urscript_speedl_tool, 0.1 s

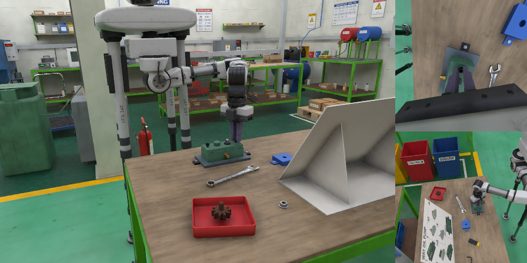R 131 339 941, 0 100 -1, 76 0 -65, 12. Base. Camera 414, -1 31 95, 100 3 0

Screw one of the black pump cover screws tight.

speedl(in_tool([0.000, 0.000, 0.000, 0.01, -0.01, 2.17]), a=5)
rq_move(254)
set_base([0.000, 0.000, 0.00])
